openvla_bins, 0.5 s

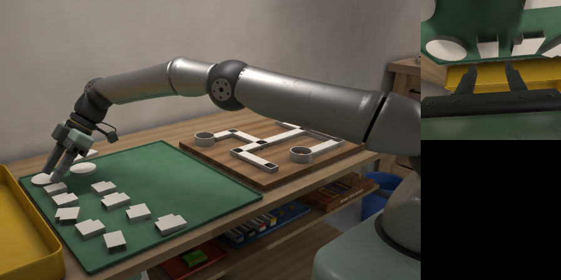R -378 80 933, -50 86 -8, 63 29 -72, 49. Camera 477, 1 -93 -37

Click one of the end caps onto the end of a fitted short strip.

128 148 137 126 128 128 113
